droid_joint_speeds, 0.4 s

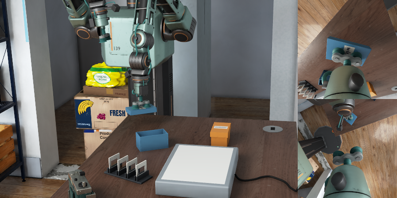R joints 142 3 66 92 52 -52 98, 457 46 1071, -2 15 -99, 100 4 -2, 40. L joints 137 -9 1 118 -5 -17 51, 477 197 811, 3 0 -100, -67 74 -2, 0. Torso joints 572. Camera 2211 938 1386, -89 -36 -28, -37 93 -3

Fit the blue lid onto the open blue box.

[0.00, 0.00, -0.01, -0.01, 0.00, 0.00, -0.01, 0.00, 0.14, 0.11, -0.15, -0.02, -0.01, 0.31, -0.22, 1.00, 0.000]
